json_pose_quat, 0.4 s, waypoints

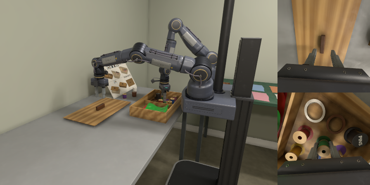R 345 -79 33, 0 0 -100, 56 -83 0, 32. L 686 248 107, 0 0 -100, -100 1 0, 44. Base. Camera -59 1230 510, 40 -86 -30, -91 -42 1
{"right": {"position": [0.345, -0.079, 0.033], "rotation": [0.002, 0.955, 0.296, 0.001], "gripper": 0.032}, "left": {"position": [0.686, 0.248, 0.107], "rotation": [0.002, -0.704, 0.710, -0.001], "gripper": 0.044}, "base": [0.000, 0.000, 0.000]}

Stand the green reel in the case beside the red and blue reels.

{"right": {"position": [0.345, -0.079, 0.023], "rotation": [0.003, 0.955, 0.296, 0.001], "gripper": 0.026}, "left": {"position": [0.685, 0.248, 0.107]}}
